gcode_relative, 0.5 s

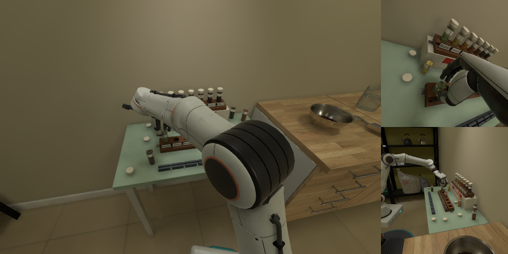R 608 386 103, 2 2 -100, 98 -21 1, 41, tips 22 35 177, 33 97 178, 9 97 177, -14 58 88, -31 56 82. Base. Head 7 38. Camera 27 169 614, 78 10 -62, 13 -99 0

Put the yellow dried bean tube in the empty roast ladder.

G91 G1 X6.5 Y9.2 Z33.3 A-2.2 B-1.6 C11.7 S41.0
M100 (ring) 0.1 0.1 2.5
M100 (little) 0.3 -0.3 2.3
